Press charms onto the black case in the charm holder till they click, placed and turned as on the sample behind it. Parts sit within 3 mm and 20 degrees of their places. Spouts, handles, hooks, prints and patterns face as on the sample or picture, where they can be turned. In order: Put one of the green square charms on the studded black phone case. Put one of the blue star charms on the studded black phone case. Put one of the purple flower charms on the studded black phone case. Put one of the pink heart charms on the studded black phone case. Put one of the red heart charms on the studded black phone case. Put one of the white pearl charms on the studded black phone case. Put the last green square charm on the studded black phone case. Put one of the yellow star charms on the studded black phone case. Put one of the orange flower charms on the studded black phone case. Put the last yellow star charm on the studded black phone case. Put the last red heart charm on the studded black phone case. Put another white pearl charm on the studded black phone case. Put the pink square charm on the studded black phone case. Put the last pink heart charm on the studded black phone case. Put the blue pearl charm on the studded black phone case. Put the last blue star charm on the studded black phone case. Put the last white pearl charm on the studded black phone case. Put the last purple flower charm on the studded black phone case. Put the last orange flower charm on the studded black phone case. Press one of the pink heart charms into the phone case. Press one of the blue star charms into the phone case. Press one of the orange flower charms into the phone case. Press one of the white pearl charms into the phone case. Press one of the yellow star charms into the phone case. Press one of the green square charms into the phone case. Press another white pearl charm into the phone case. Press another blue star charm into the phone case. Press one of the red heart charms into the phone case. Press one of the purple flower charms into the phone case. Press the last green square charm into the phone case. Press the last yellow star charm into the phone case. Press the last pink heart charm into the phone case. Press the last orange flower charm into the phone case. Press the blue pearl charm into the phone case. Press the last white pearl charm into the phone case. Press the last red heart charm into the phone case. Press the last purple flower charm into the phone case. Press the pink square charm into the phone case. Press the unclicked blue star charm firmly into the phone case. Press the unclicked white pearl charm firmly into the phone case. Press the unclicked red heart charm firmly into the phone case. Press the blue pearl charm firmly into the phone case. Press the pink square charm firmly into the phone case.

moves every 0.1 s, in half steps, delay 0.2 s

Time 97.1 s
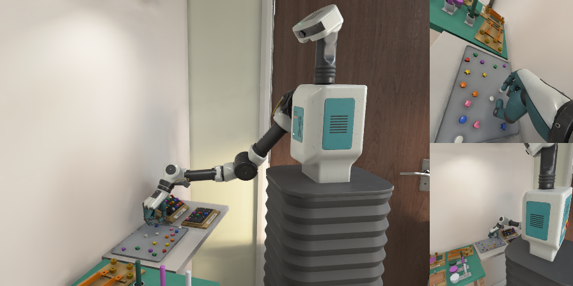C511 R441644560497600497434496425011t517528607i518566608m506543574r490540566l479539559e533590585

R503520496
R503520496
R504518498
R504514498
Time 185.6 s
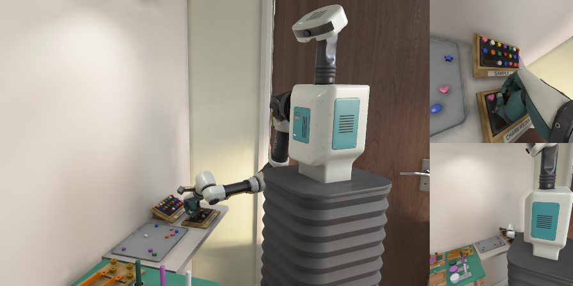C511 R473650593497600503449496586002t518533606i519557608m507544570r490541562l479540556e566601589

Rt499500500i500499500
Rt500498500i500502500
Rt500496500i500504500
R499500498
hold
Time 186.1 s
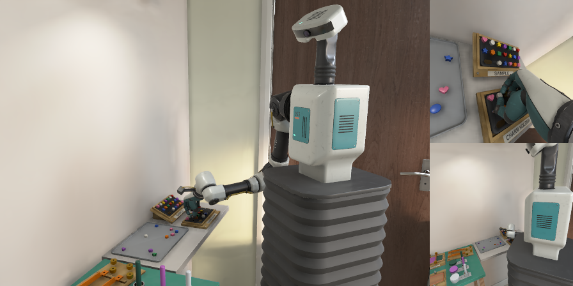C511 R473651593498600503449496586003t517532606i519558608m507544570r490541562l479540556e566601589

Rt500501500i499502500m500500502r500500502l500500501
Ri499502500m500500503l500500502
Rm500500503
Rr500500502
Rm499500502l500499501
Rt500497500i500503500
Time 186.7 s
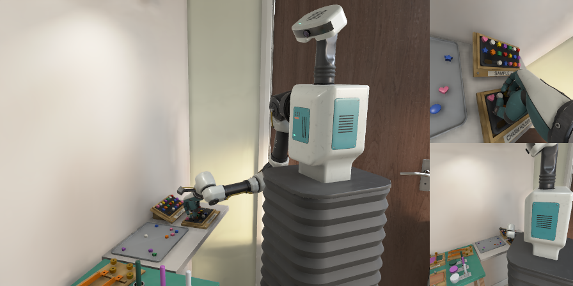C511 R473651593498600504449496586007t517531606i518563608m507544573r490541564l479540558e566601589

R501494497r500499501
R501488497l500500501
R499484498
R499480498
R497480490
